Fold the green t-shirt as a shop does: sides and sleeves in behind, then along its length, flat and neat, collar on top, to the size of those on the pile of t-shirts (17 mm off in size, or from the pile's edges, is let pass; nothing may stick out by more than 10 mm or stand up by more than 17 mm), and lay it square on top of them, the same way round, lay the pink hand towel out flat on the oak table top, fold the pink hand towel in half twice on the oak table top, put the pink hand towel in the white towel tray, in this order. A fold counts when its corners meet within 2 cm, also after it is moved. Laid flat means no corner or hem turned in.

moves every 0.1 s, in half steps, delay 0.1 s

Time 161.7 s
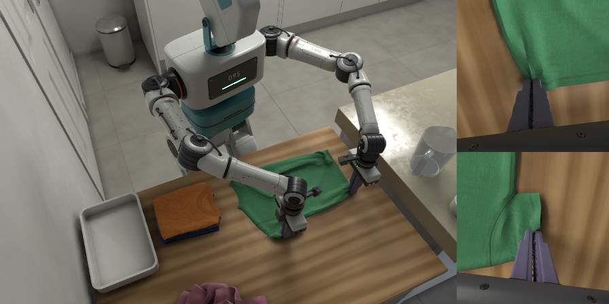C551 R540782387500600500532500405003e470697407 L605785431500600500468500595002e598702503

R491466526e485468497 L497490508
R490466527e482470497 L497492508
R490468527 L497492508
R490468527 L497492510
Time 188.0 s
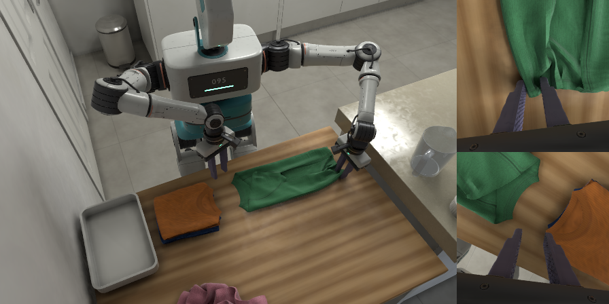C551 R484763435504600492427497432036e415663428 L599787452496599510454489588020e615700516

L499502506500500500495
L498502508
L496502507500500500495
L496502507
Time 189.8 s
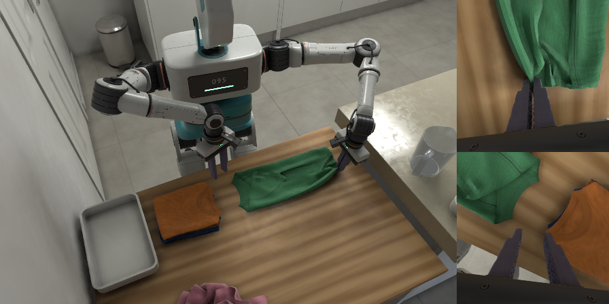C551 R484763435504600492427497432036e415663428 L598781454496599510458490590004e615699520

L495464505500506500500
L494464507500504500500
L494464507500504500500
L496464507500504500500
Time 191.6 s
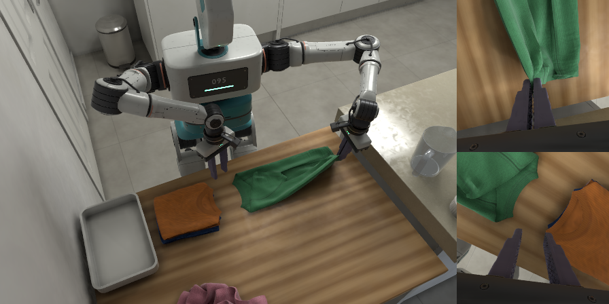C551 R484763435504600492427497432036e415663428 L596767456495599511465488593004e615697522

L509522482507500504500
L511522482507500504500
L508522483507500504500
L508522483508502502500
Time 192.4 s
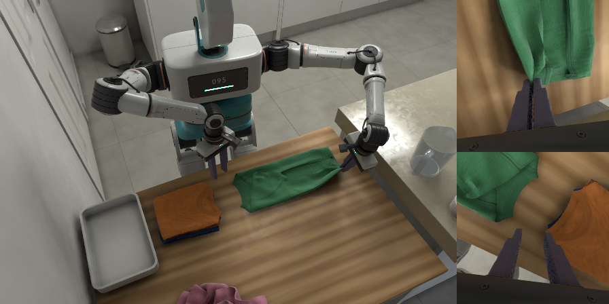C551 R484763435504600492427497432036e415663428 L600777449490596524466474590004e613696506

L508522483509502504500
L508522483509502504500
L508522483509500504500
L508520483508500502500
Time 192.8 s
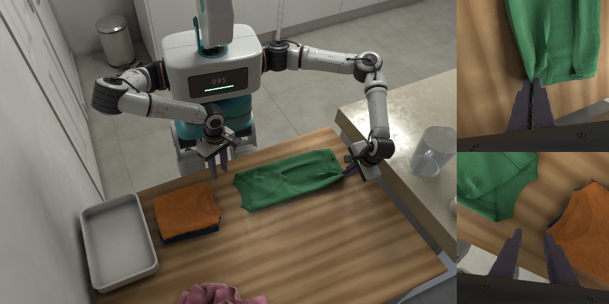C551 R484763435504600492427497432036e415663428 L602782445487594531468466589004e611697497

L508516485508500502500
L507512489506500501500
L504510491504500501508
L501504494
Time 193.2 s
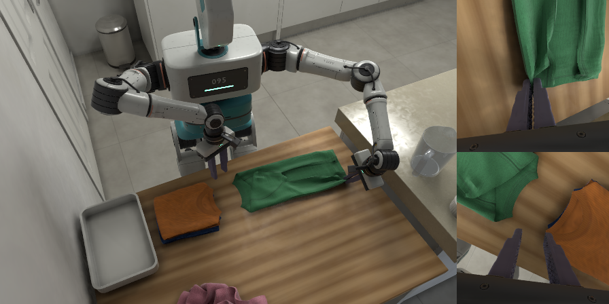C551 R484763435504600492427497432036e415663428 L603785442485592537469460586004e607700489

L501498496502500500518
L503494497
L503494497500500500520
L501494496
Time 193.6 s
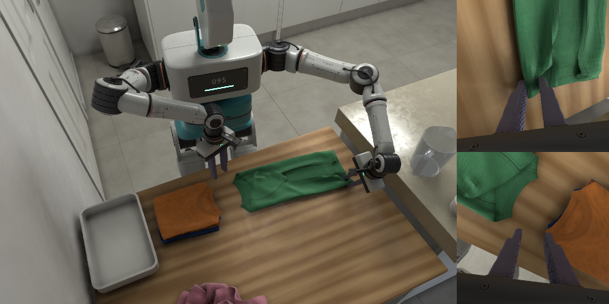C551 R484763435504600492427497432036e415663428 L604785441484591538469459586022e606701486

L501494496500500500504
L503492495
L504490493498500500500
L502486492495498497500
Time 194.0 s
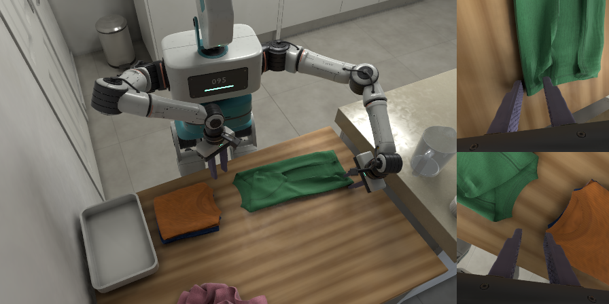C551 R484763435504600492427497432036e415663428 L604784440484591538469459586034e606700486

L500482492491494494500
L495476488486490490500
L491472485482488489503
L483472484486480488500
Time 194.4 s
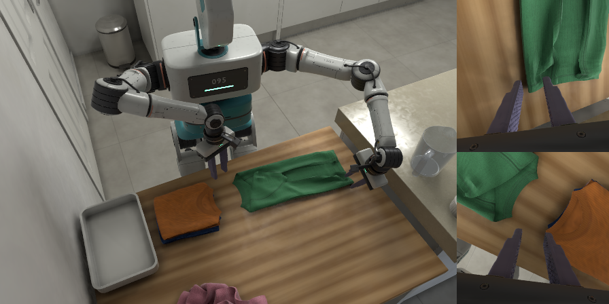C551 R484763435504600492427497432036e415663428 L604780438487594531464466587034e608697490

L477474484492474490500
L467480482496470493500
L463486485498468493500
L459488484498468493500
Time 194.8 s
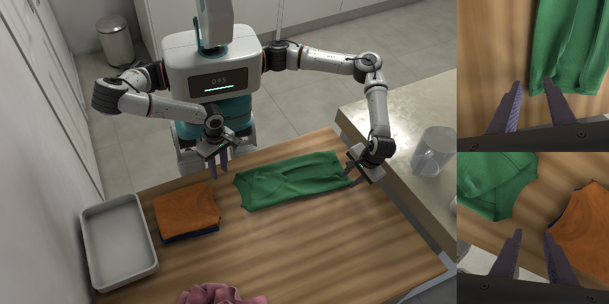C551 R484763435504600492427498432036e415663428 L599775434490597522447476581037e609694494

L457488483498468493500
L456488485498468493500e494484490
L456488485499466494500
L459488484499466494500
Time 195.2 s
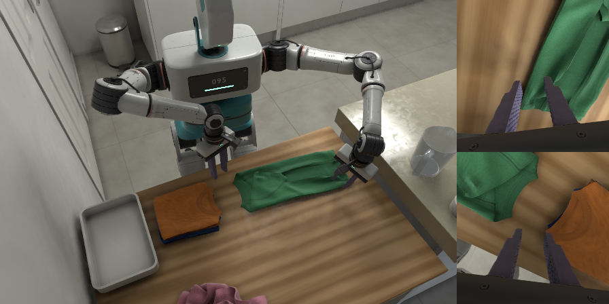C551 R484763435504600492427497432036e415663428 L590772431491598518427481566037e608692492

L459490484498468493500
L457488483498468493500
L459488484498468493500
L457490483498468493500
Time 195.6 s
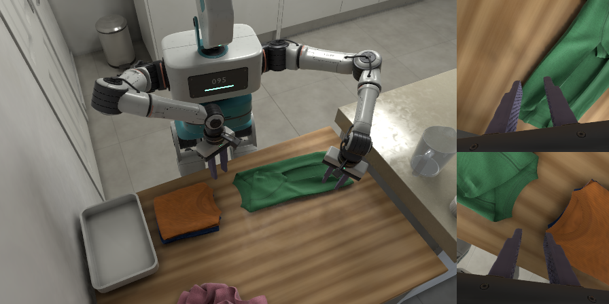C551 R484763435504600492427497432036e415663428 L580769427492599514411487543037e606689488

L459490484498468493500
L460488486498470493500
L464490487498472493500
L472492489499478496500
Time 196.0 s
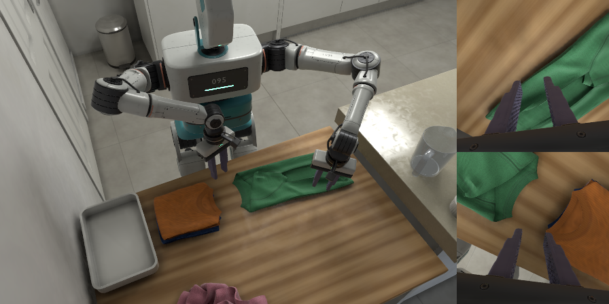C551 R484763435504600492427497432036e415663428 L572767424495599511403492524037e604687485

L481496493500484498500
L491498496
L496500499500498500500
L500500500
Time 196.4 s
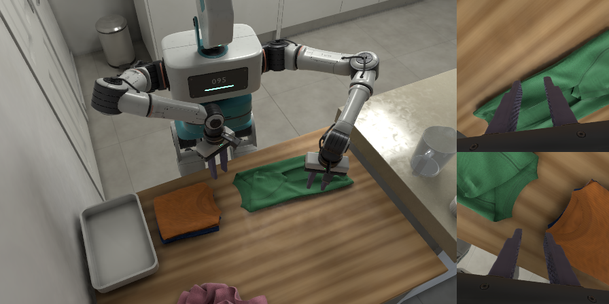C551 R484763435504600492427497432036e415663428 L567766422496599510401495512037e602686482

hold
hold
hold
R503500503500502500500 L490500498500498500500
R507502506499506498500 L479500495500494498500e489490487
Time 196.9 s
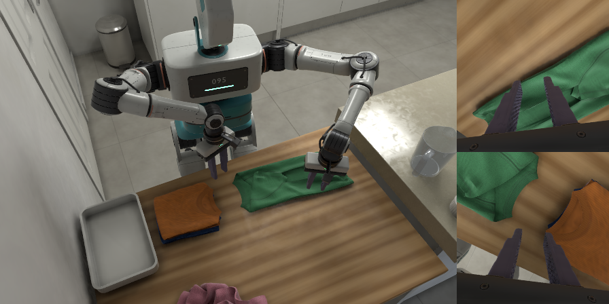C551 R484763436504600492427497432036e416663428 L567766422496599510401495511037e602686482

R512504509499508498500 L465502491500492498500e482488479
R514504512499510498500 L453502489502490499500
R518504513499512496500 L448502487502488499500
R519506513497514495500 L444500486502486499500
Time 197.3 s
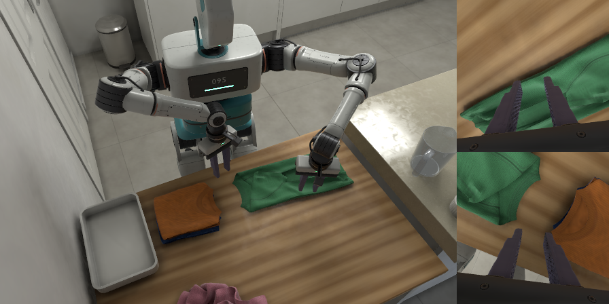C551 R487764438505599491423498437036e418662428 L559766420496599511400496505037e598684478

R519506515497514495500 L441500488500486498500
R519506515497514495500 L441502488500486498500
R519504515497514495500 L440502485502486499500
R519504515499514496500 L442502486503486497500
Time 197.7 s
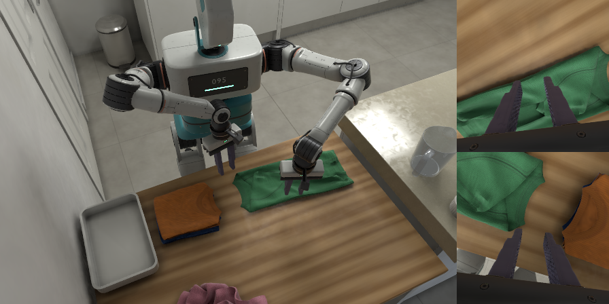C551 R491765441507599488416500446036e423661429 L546766417497599512400497494037e592684470

R519506515499514496500 L442502486503486497500
R519506515497514495500 L442502486502486499500
R519506515497514495500 L443504488502486499500
R521510514497514495500 L445506490500488498500e459496473
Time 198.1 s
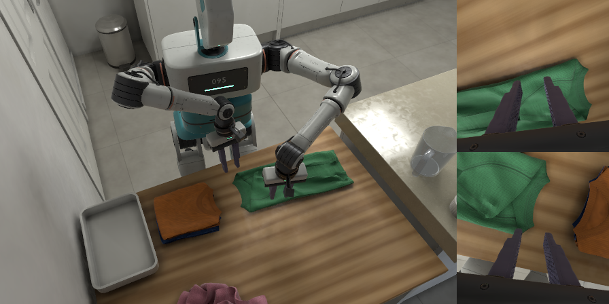C551 R496767444509598485410502456036e431659430 L532767414498599514402500482037e580684461

R524516510499514496500 L446514495500488498500e461498476
R525522508499514496500 L450522502501490496500
R527530507499512494500 L454530509501492494500
R528536505499512494500 L460536513499494494500
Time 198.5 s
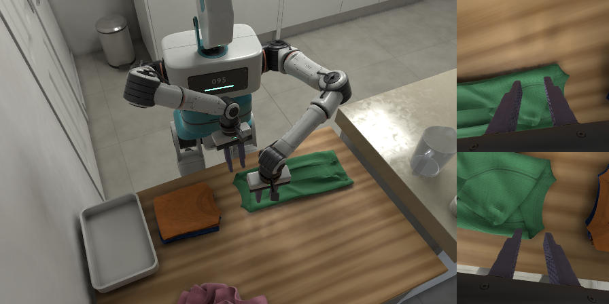C551 R500770446511598483407504465036e437660431 L522771414499599515403503476037e574684457

R524540504499510496500 L468542513499494494500
R518544502500508498500e541520502 L475546510501494496500
R514548501500506498500 L484548506
R506546501 L491546502
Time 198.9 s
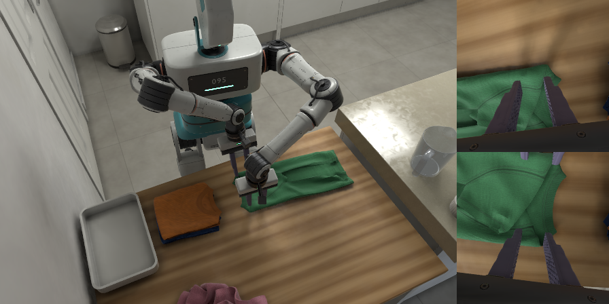C551 R505780447512598482404507471036e446665431 L515780416503599516404507471037e567687453

R502538500 L498538501
R500526500 L498528501
R500514500 L500514500500500500497
hold
